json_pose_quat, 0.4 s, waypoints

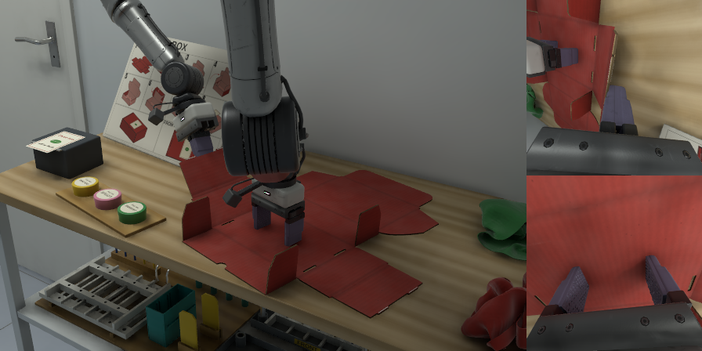R 178 -8 865, 0 0 -100, -42 91 0, 76. L 83 197 949, 12 -57 -81, -34 75 -57, 0. Base. Camera -170 -1025 1472, 27 87 -42, 95 -30 0
{"right": {"position": [0.178, -0.008, 0.865], "rotation": [0.000, -0.215, 0.977, 0.000], "gripper": 0.076}, "left": {"position": [0.083, 0.197, 0.949], "rotation": [0.004, -0.183, 0.934, -0.306], "gripper": 0.000}, "base": [0.000, 0.000, 0.000]}

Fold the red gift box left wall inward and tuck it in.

{"right": {"position": [0.178, -0.010, 0.857], "rotation": [-0.003, -0.215, 0.977, 0.005], "gripper": 0.077}, "left": {"position": [0.114, 0.131, 0.990], "rotation": [0.066, -0.204, 0.931, -0.294]}, "base": [0.000, 0.000, 0.001]}
